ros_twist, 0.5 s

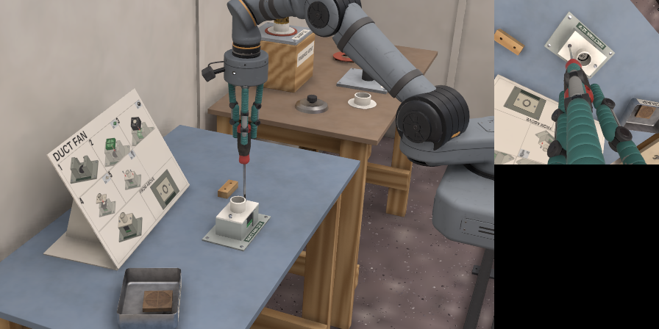R 641 -78 1062, 1 0 -100, -99 14 -1, 31. Base. Camera 2 1384 1792, 35 -82 -45, -91 -40 2

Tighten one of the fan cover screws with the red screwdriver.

twist: {linear: {x: -0.009, y: -0.005, z: 0.001}, angular: {x: -0.01, y: 0.00, z: 2.16}}
gripper: {position: 0.000}
cmd_vel: {linear: {x: 0.000, y: 0.000}, angular: {z: 0.000}}
